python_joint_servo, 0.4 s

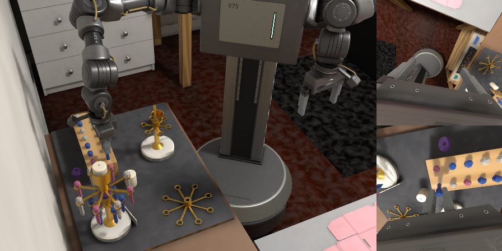R joints 106 38 -126 83 -66 16 2, 584 -379 134, 0 0 -100, -74 -67 0, 17. L joints 140 34 -125 128 -62 29 -139, 420 248 312, 0 0 -100, 67 -74 0, 110. Torso joints 685. Base. Camera 1465 125 1116, -72 -19 -67, -25 97 0
right.servo_j([1.853, 0.662, -2.193, 1.444, -1.149, 0.273, 0.035])
right.gripper.move(0.017)
left.servo_j([2.437, 0.591, -2.190, 2.229, -1.083, 0.505, -2.434])
left.gripper.move(0.110)
torso.move(0.685)
base.move(0.000, 0.000, 0.000)

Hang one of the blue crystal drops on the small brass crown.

right.servo_j([2.010, 0.650, -2.118, 1.556, -1.304, 0.349, 0.121])
right.gripper.move(0.009)
left.servo_j([2.438, 0.592, -2.190, 2.228, -1.083, 0.505, -2.435])
